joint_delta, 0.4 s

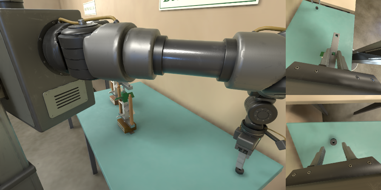R joints 96 79 -123 93 -63 0 27, 377 -609 64, 0 0 -100, -97 24 0, 55. L joints 96 14 -96 113 -44 14 79, 381 -79 259, -28 -58 -77, -90 43 0, 22. Torso joints 738. Base. Camera -171 -559 531, 75 50 -43, 55 -84 -2

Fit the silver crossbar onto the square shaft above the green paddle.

L495500497501502494496496 B500500500
